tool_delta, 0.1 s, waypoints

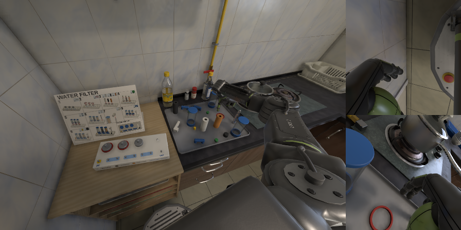R 352 533 602, 4 100 -3, 92 -2 38, 72, tips 15 3 124, 24 90 125, 6 90 125, -10 40 66, -21 39 60. L -237 954 -185, 54 61 -59, 70 -71 -10, 96, tips 15 12 123, 21 -106 124, 4 -106 125, -13 -107 122, -28 -104 102. Base. Head -25 45. Camera 1442, 0 71 71, 100 0 0

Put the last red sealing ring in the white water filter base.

R503502546499500508499t500500500i500500500m500500500r500500500l500500500 L500500500500500500500 B500500500 E501500
